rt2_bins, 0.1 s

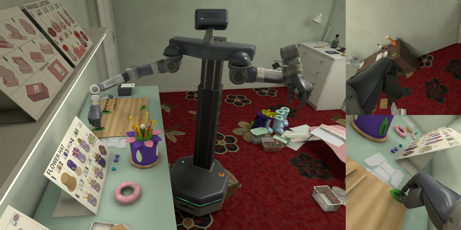R 488 -541 891, 0 -1 -100, 83 56 0, 0, tips 15 38 124, 16 55 125, 6 44 71, -10 41 63, -21 40 57. L 302 519 1219, 0 0 -100, -64 -77 0, 26, tips 15 -18 125, 15 -75 126, 6 -44 74, -10 -40 66, -22 -39 60. Base. Camera 1380 404 1730, -77 -36 -53, -43 90 0

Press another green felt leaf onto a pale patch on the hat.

0 130 133 133 128 128 128 255 128 128 128 128 128 128 128 128 128 128 128 128 128 128 128 128 128 128 128 128 128 185 128 128 128 128 128 128 128 128 128 128 128 128 128 128 128 128 128 128
